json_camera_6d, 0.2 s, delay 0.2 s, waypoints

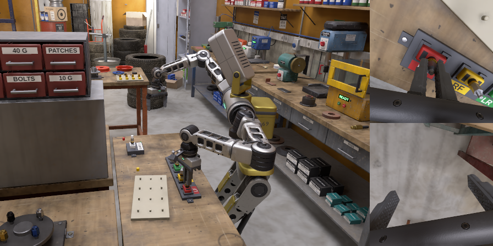R -169 -99 1958, -4 93 36, -76 21 -62, 110. L 11 236 1308, -4 93 37, -53 -33 78, 13. Base. Camera 757, 4 -93 -36
{"right": {"position": [-0.169, -0.099, 1.958], "rotation": [0.652, 0.297, -0.698, -0.757, 0.209, -0.619], "gripper": 0.110}, "left": {"position": [0.011, 0.236, 1.308], "rotation": [-0.850, 0.164, -0.501, -0.526, -0.333, 0.783], "gripper": 0.013}, "base": [0.000, 0.000, 0.000]}

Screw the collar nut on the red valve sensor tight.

{"right": {"position": [-0.169, -0.099, 1.958], "rotation": [0.657, 0.296, -0.693, -0.753, 0.217, -0.621], "gripper": 0.110}, "left": {"position": [0.011, 0.236, 1.309], "rotation": [-0.958, -0.135, 0.253, 0.285, -0.341, 0.896], "gripper": 0.000}, "base": [0.000, 0.000, 0.000]}
